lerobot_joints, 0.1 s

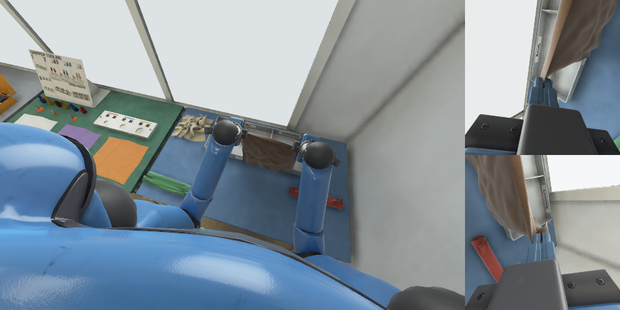R joints -15 6 129 -9 -93 -79, 541 -124 324, 67 3 -74, 74 -1 67, 2. L joints -15 5 129 -9 -94 -79, 540 126 324, 67 -2 -74, -74 0 -67, 3. Torso joints 806. Base. Camera 95 20 896, 49 15 -86, 29 -96 0
{"right_j1.pos": -15.3, "right_j2.pos": 5.5, "right_j3.pos": 129.3, "right_j4.pos": -8.7, "right_j5.pos": -93.4, "right_j6.pos": -78.7, "right_grip.pos": 3, "left_j1.pos": -15.2, "left_j2.pos": 5.4, "left_j3.pos": 129.4, "left_j4.pos": -9.0, "left_j5.pos": -93.6, "left_j6.pos": -79.2, "left_grip.pos": 3, "t1.pos": 806.1, "forward.pos": 0.0, "left.pos": 0.0, "turn_left.pos": 0.0}

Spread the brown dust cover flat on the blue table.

{"right_j1.pos": -15.1, "right_j2.pos": 5.5, "right_j3.pos": 129.3, "right_j4.pos": -9.8, "right_j5.pos": -93.7, "right_j6.pos": -79.1, "right_grip.pos": 1, "left_j1.pos": -15.1, "left_j2.pos": 5.4, "left_j3.pos": 129.4, "left_j4.pos": -10.2, "left_j5.pos": -93.7, "left_j6.pos": -79.2, "left_grip.pos": 1, "t1.pos": 806.1, "forward.pos": 0.1, "left.pos": -0.1, "turn_left.pos": 0.0}
